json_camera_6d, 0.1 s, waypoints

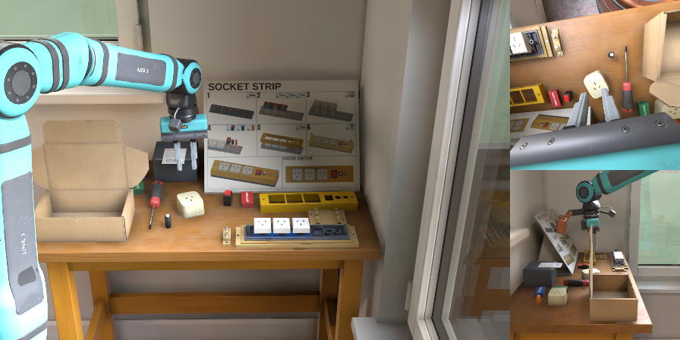R -168 -14 1686, 3 92 40, -99 8 -10, 25. Base. Camera 918, 0 -88 -47
{"arm": {"position": [-0.168, -0.014, 1.686], "rotation": [0.121, 0.390, -0.913, -0.992, 0.079, -0.098], "gripper": 0.025}, "base": [0.000, 0.000, 0.000]}

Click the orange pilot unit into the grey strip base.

{"arm": {"position": [-0.219, -0.044, 1.720], "rotation": [-0.271, 0.447, -0.853, -0.962, -0.114, 0.246], "gripper": 0.025}, "base": [0.000, 0.000, 0.000]}
